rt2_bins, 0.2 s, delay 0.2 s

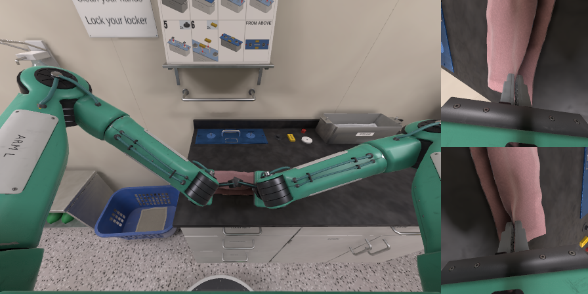R 471 -138 30, 58 0 -82, 82 -6 58, 4. L 478 48 31, 57 -1 -82, -82 7 -57, 4. Base. Head 0 41. Camera 139 -1 537, 75 0 -66, 0 -100 0

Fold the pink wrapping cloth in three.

0 127 127 128 128 128 128 255 126 129 129 128 128 128 255 128 128 128 128 128
